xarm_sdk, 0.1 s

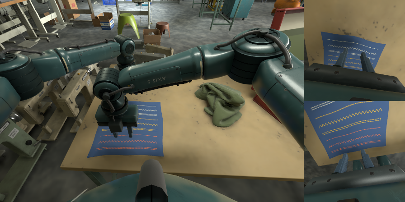R 361 96 99, 0 -1 -100, -1 -100 1, 40. L 578 95 96, 0 0 -100, -2 -100 0, 40. Base. Head 0 45. Camera 111 0 504, 71 0 -71, 0 -100 0
right.set_servo_cartesian([360.8, 95.8, 98.9, 179.6, -0.3, -0.8])
right.set_gripper_position(307)
left.set_servo_cartesian([577.8, 94.5, 95.8, 179.8, 0.0, -1.2])
left.set_gripper_position(307)
base.move(0.0, 0.0, 0.0)
head.move(-0.1, 45.0)

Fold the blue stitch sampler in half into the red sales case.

right.set_servo_cartesian([360.8, 95.8, 83.8, 179.6, -0.3, -0.8])
left.set_servo_cartesian([577.8, 94.5, 79.8, 179.8, 0.0, -1.2])
base.move(-0.1, -0.1, 0.0)
head.move(0.0, 45.0)
